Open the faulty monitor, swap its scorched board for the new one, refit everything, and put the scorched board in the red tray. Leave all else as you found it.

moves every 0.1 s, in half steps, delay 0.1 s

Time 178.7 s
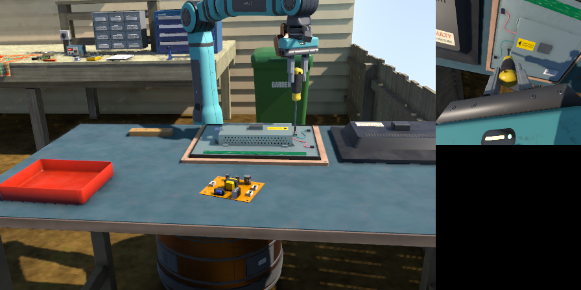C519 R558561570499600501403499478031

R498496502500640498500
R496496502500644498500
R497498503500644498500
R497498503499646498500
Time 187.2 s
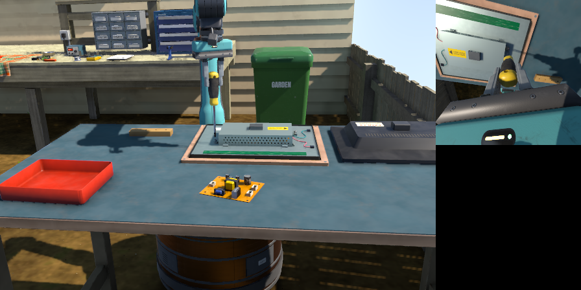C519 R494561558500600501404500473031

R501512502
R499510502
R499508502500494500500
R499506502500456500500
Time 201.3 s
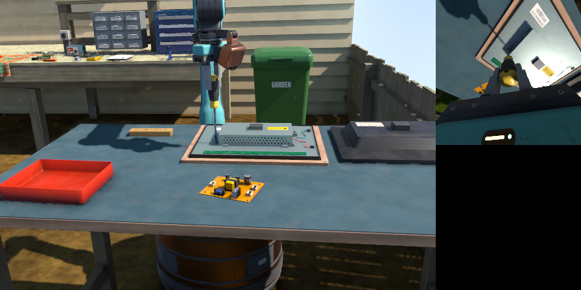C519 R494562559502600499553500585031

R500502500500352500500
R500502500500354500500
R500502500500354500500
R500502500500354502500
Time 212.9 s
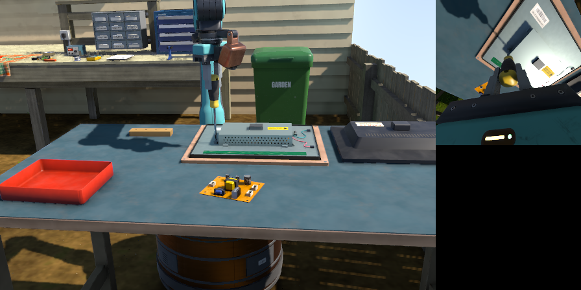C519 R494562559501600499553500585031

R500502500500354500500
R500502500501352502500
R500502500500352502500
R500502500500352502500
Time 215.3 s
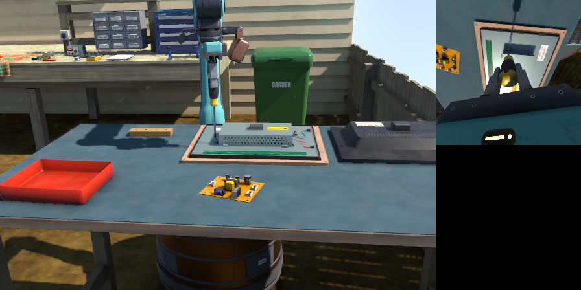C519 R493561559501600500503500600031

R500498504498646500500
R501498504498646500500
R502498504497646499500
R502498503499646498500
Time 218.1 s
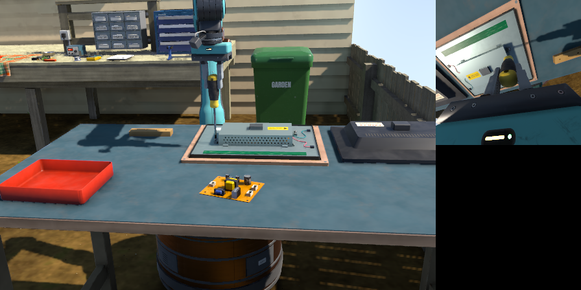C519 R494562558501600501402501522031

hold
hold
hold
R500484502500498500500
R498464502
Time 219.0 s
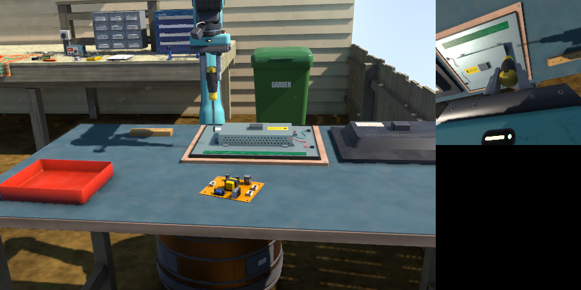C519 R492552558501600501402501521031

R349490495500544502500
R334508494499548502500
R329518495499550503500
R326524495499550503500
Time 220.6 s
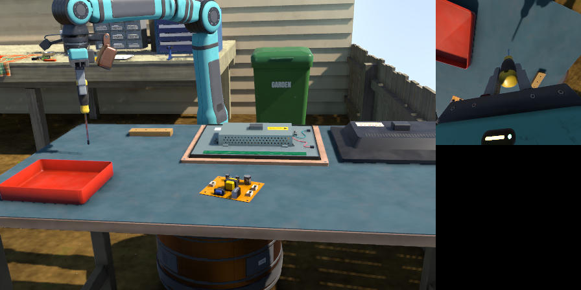C519 R394563554493600498466500594031

R569544528479504560500
R587548529481502559500
R602564530490500532500
R609584532497498501500
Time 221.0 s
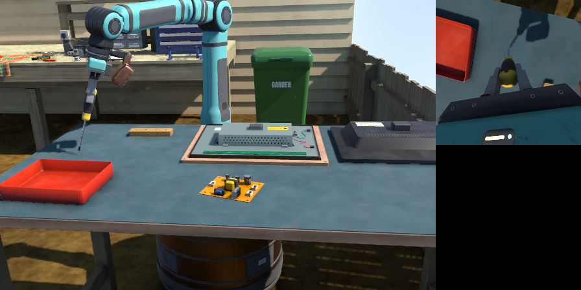C519 R403570559463592489470499595031

R611602535506498475500
R604622535513498458500
R590636529516500449500
R571638522514500448500
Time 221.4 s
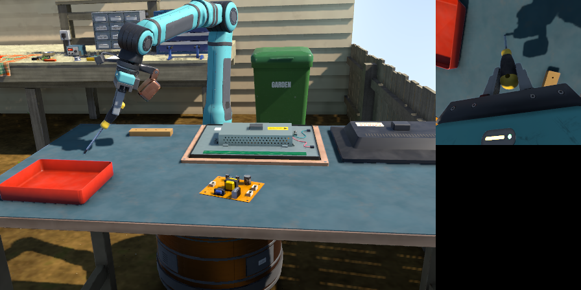C519 R420585564471595491470499595032

R555618520513500454500
R539600515510500461500
R524578510509500471500
R517556507507500479500
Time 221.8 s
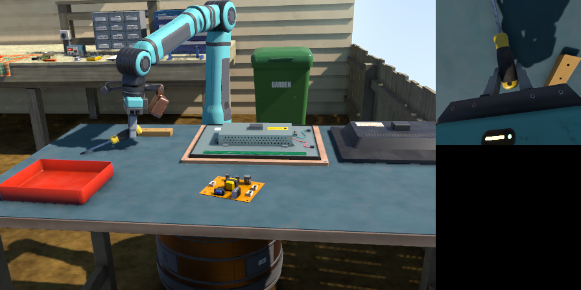C519 R428603566492600497470500595032

R511534504505500485500
R508518502
hold
hold
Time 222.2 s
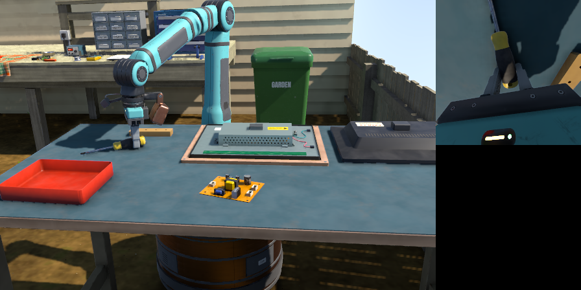C519 R429609567497600499470500595031

R501498503500500500500
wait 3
R502498501500500500524
hold
hold
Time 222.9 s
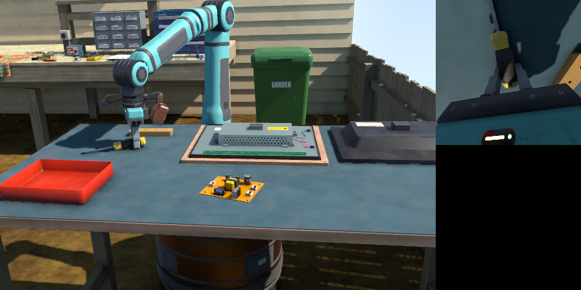C519 R429609567497600499470500595048

hold
R499496502
R501488503501500496500
R503476503502500494500
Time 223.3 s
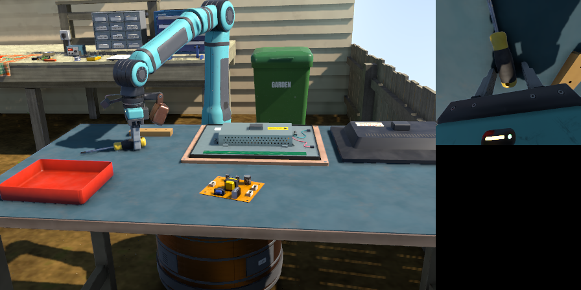C519 R429609567497600499470500595055

R504452501
R504428501501502496500
R515412500501520498500
R528410498500544500464
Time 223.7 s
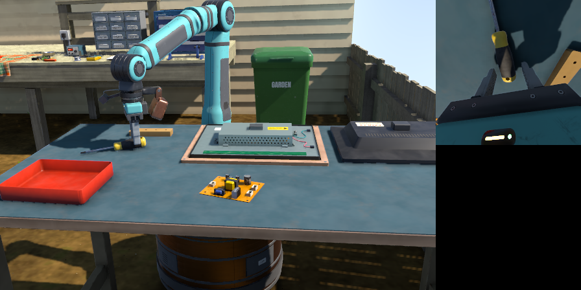C519 R430601567500600500470500595055

R545430497500572500500
R557456494500590500500
R565480494500600500500
R568490494500604500500
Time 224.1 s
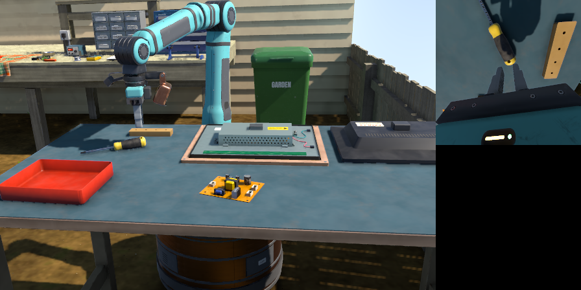C519 R436591566500600500508500600019

R568494494500608500500
R567496493500608500500
R567496493498608501500
R568496493497608499500
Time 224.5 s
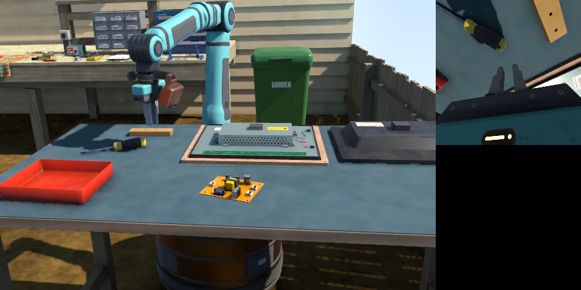C519 R447590564500600501561500579019

R568496495497608500500
R568496493498608499500
R567496493500608500500
R568496493500608500500
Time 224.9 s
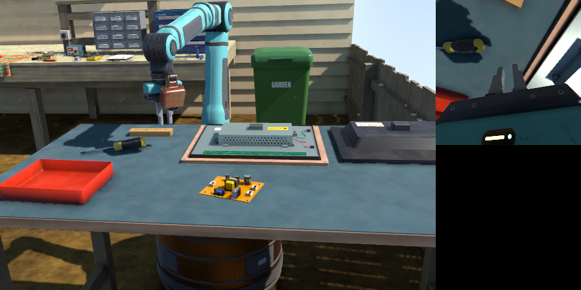C519 R458590563500600500595500531019

R567496494500608500500
R567496492498608500500
R568496492498608498500
R568496492498608498500
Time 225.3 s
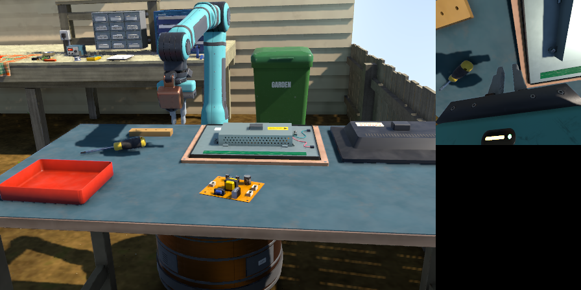C519 R468590562499600500596501473019

R568494494499608498500
R567494493500608500500
R565494494500608500500
R566496492500608500500
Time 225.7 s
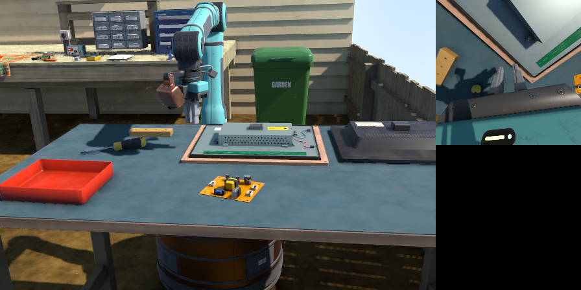C519 R479589560500600500565500424019

R565496493500604500500
R562498494500600500500
R554506496500586500500
R544520497500572498500
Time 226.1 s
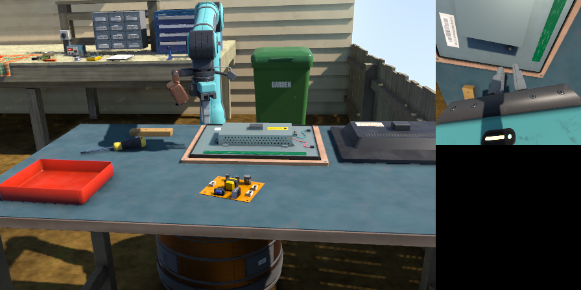C519 R489589559499600500514500401019

R530530498500548498500
R516534500500528498500
R508524501
R502514502
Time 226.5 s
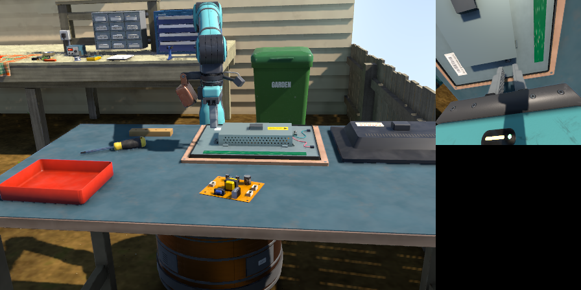C519 R494593559500600500487500401019

hold
R500500502
hold
hold
R500508502
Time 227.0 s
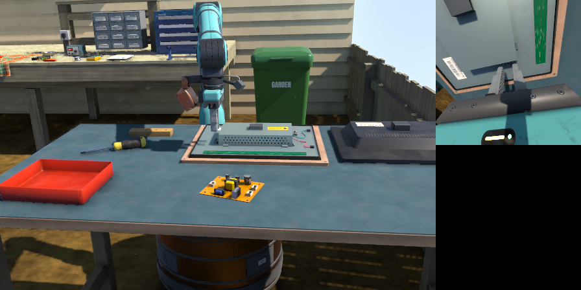C519 R494595559500600500486500401019

R500520502
R500534502
R500540502
R500536502
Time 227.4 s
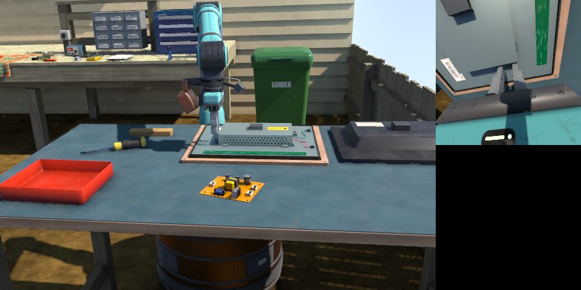C519 R494598559500600500486500401019

R500528502
R500516502
hold
R498502502
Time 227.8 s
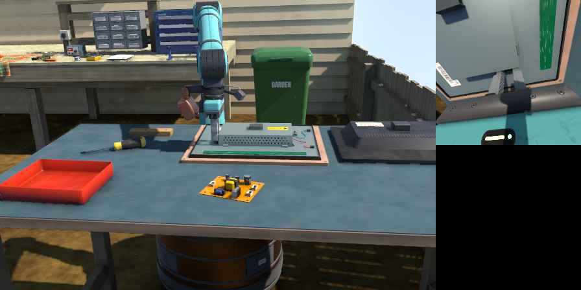C519 R494603559500600500486500401019

hold
hold
R500498502500500500481
hold
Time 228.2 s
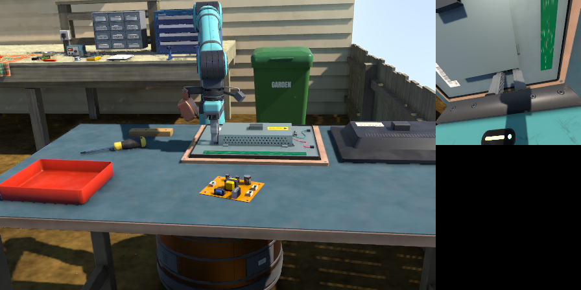C519 R494603559500600500486500401008

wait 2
R500496502
R500494502
R500492502
hold
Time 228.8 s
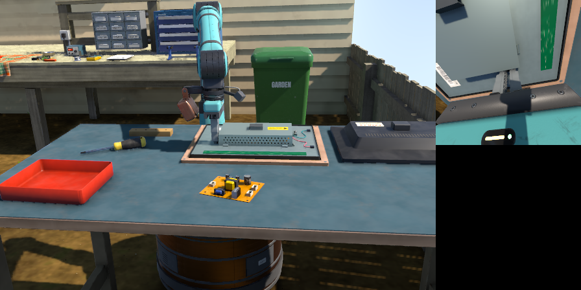C519 R494603559500600500486500401007

hold
hold
hold
R500482502
R500464502
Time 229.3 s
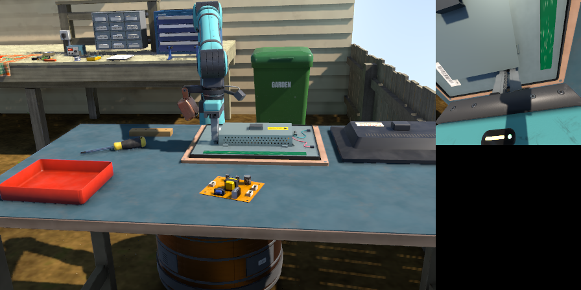C519 R494602559500600500486500401007

R497434505
R489416510
R461420536
R426442565
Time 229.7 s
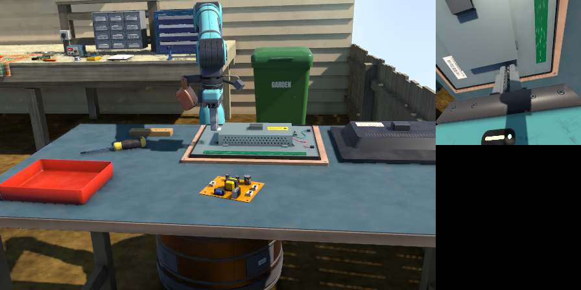C519 R492591560500600500486500401007

R398472591
R381498605
R374514612
R372520613501500504500
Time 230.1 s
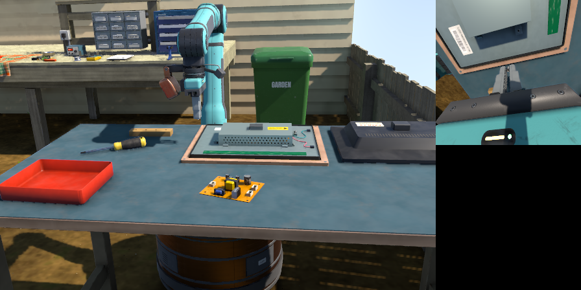C519 R475589575501600500486500401007

R376522610
R383524605
R402532590
R423538571
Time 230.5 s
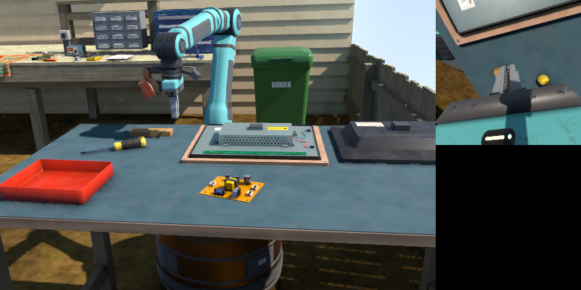C519 R456593591501600500486500401007

R452542545
R473538524
R489528510
hold
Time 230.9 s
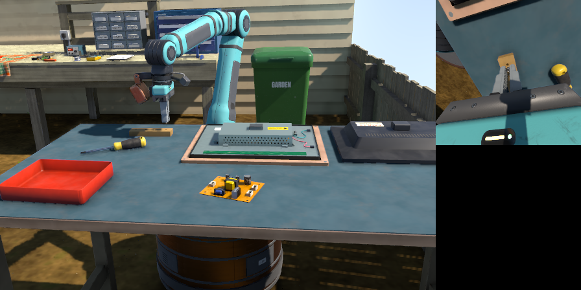C519 R450599596500600500486500401007

hold
hold
hold
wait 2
R499508504
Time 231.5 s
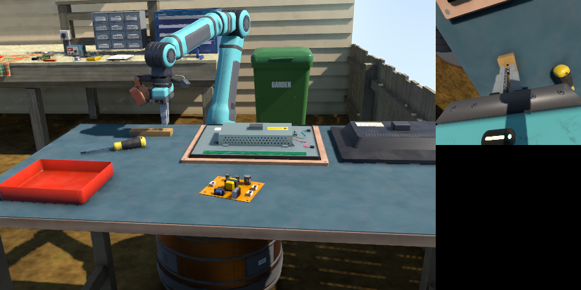C519 R450600597500600500486500401007

R497518505
R497524505
R499524504
R498520502
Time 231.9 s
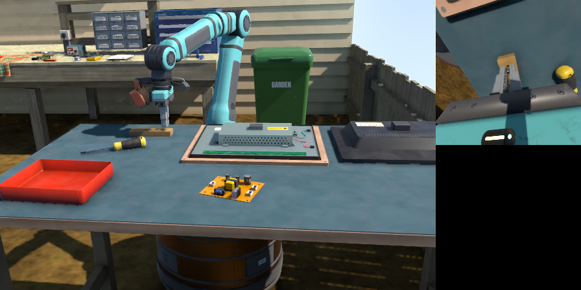C519 R450603597500600500486500401007

R500516502
R500512502
R500506502
hold
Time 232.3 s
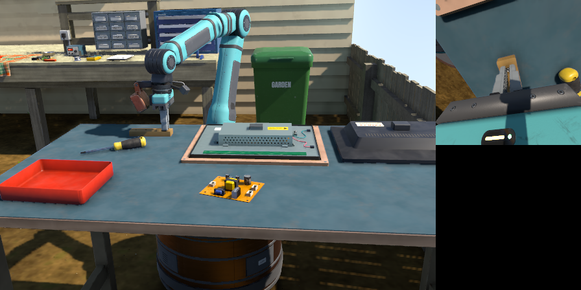C519 R450605597500600500486500401007

hold
hold
R500498500500500500511
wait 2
R500498502
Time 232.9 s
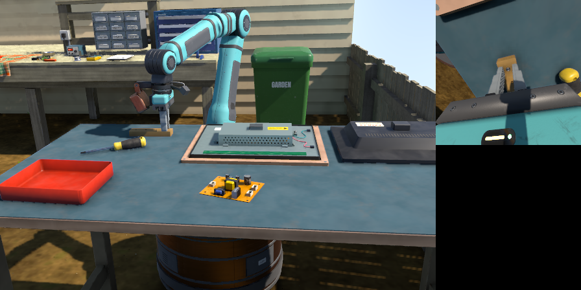C519 R450605597500600500486500401018

R500494502
R500480502
R502462502500498500500
R508438499500494500500
R524426497500482500500
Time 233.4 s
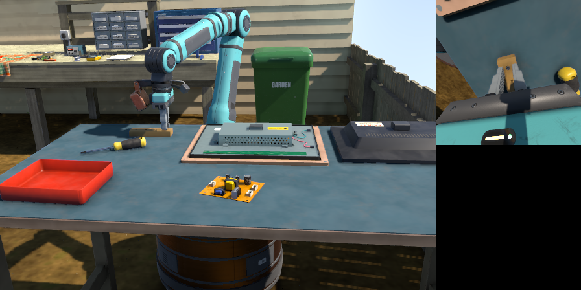C519 R450602597500600500486500401018

R555432487498454500500
R588450480500426500500
R613470475500406500500
R624484471500396500500
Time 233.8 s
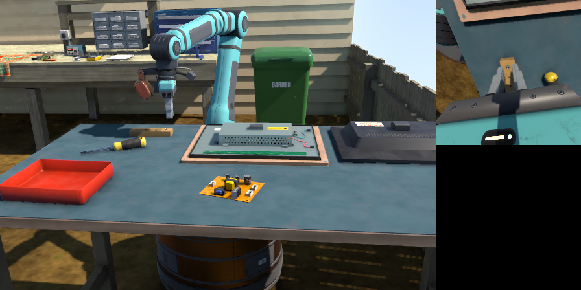C519 R459592595499600500512500401018

R630492470500392498500
R631494469499392497500
R633494470499390497500
R633496471500390497500
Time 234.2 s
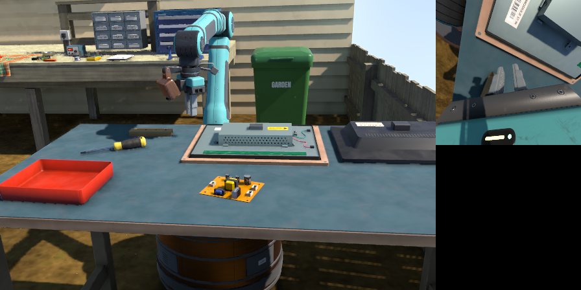C519 R479591590499600500565501424018

R634496470500390497500
R633496468500390497500
R633496468501392497500
R633496468501392497500
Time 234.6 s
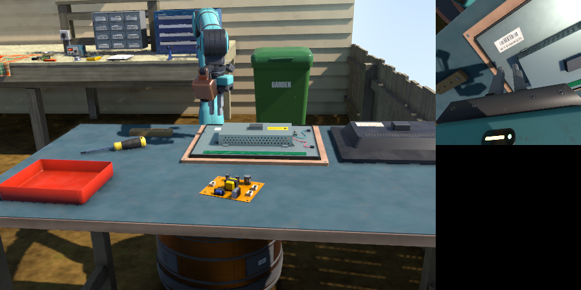C519 R500590585499600499597501474018

R632496469502392498500
R633498470500390498500
R634498470500390498500
R634496471501390498500
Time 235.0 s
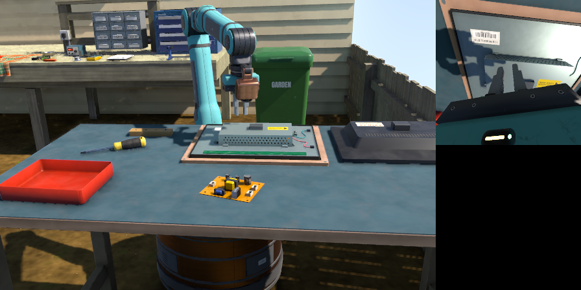C519 R520589580499600500595501533018

R633496470501390498500
R632496470501392498500
R628496470501394498500
R620500473502402499500
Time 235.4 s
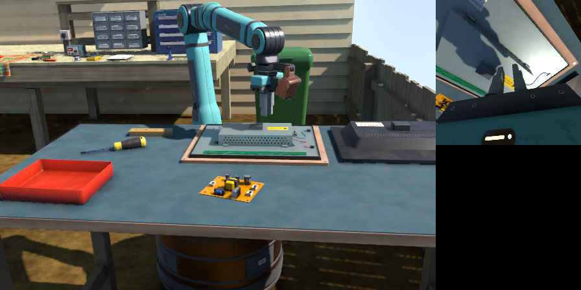C519 R541589575499600500560501580018

R601512476501418497500
R578526482501436497500
R547532489499460498500
R524532496
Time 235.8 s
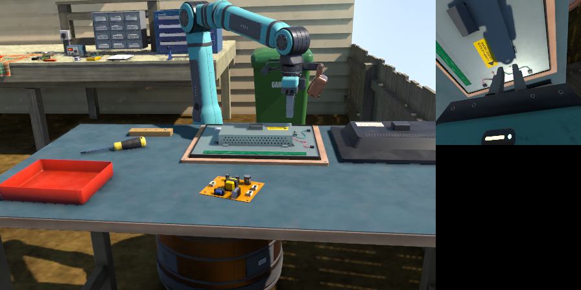C519 R557591571500600500520500598018

R508522501
hold
hold
hold
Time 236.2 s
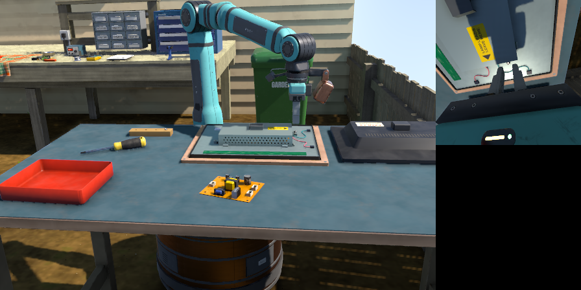C519 R559595571500600500514500599018

R498510502
R498520502
R500532500
R500538500
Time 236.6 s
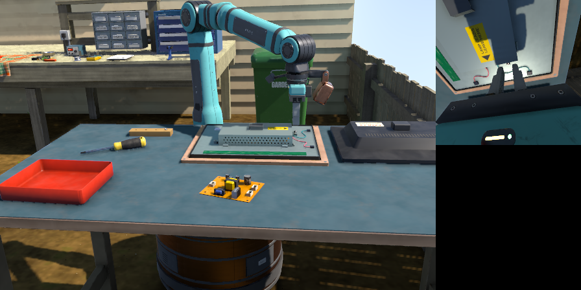C519 R559597571500600500514500599018

R500536502
R498530502
hold
R498508502
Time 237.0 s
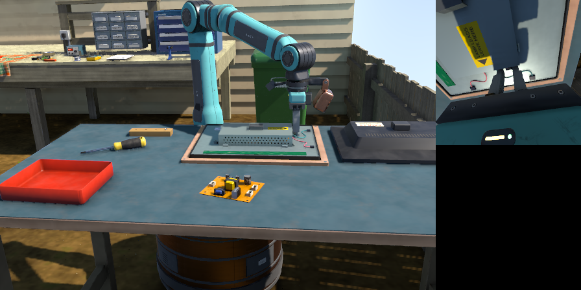C519 R559603571500600500514500599018

hold
hold
hold
R498498502500500500481
hold
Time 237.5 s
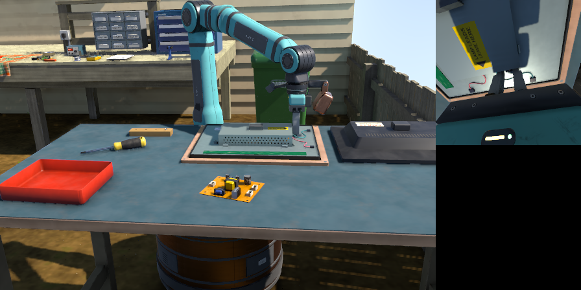C519 R559603571500600500514500599018

hold
hold
R498496502
R500492502
hold
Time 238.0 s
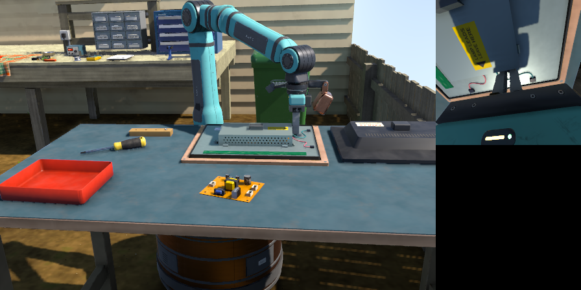C519 R559603571500600500514500599007

R500492502
hold
hold
hold
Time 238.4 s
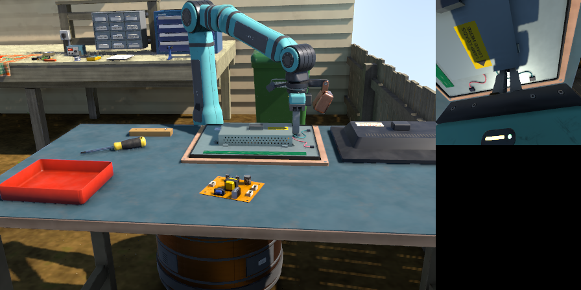C519 R559602571500600500514500599007

R498482502
R498466502
R496438503
R486420504
